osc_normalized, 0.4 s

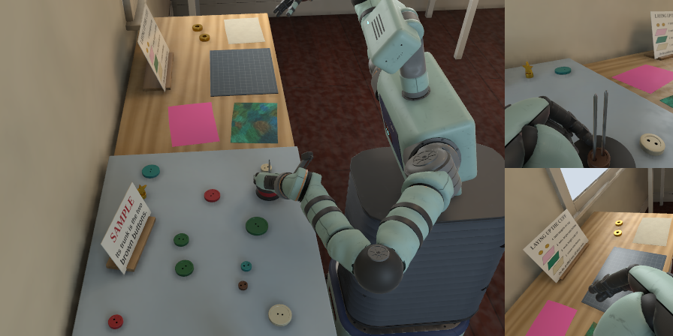R 402 -344 326, 74 41 -54, 24 -90 -36, 81, tips 13 -10 103, 18 89 104, 3 90 105. L 475 59 45, -15 -68 -72, -98 21 0, 20, tips 13 -17 105, 13 -62 106, 6 -37 60. Base. Camera 579 1052 994, -4 -74 -67, -100 7 -1

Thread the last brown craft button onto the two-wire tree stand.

[0.000, 0.000, 0.000, 0.000, 0.000, 0.000, -1.00, 0.000, 0.000, 0.000, 0.000, 0.000, 0.000, 0.000, 0.000, 0.000, 0.000, -0.002, 0.023, 0.000, 0.000, 0.000, 0.49, 0.000, 0.000, 0.000, 0.000, 0.006, 0.000, -0.001, 0.001, 0.006, 0.000, 0.000, 0.000]
